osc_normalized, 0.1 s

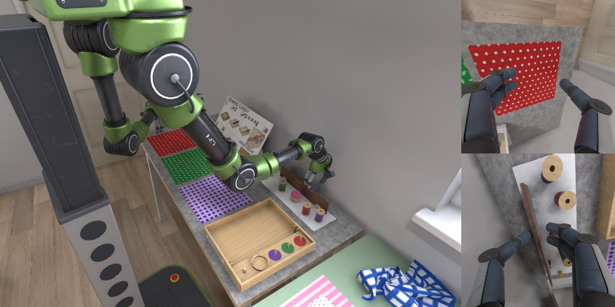R 680 -260 110, 0 0 -100, -96 29 0, 25, tips 0 -21 145, 12 21 147, -12 21 147. L 375 596 138, 8 37 -93, 21 90 38, 69, tips 0 44 146, 12 -43 146, -12 -43 146. Base. Camera -125 -706 837, 52 65 -56, 79 -62 0

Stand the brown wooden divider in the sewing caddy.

[0.026, 0.115, -0.020, -0.001, 0.001, 0.053, 0.60, 0.000, 0.000, 0.000, 0.000, 0.000, 0.000, 0.000, 0.000, 0.000, 0.000, 0.000, 0.000, 0.000, 0.000, 0.000, -0.10, 0.000, 0.000, 0.000, 0.000, 0.000, 0.000, 0.000, 0.000, 0.000, 0.000, 0.000, 0.000]
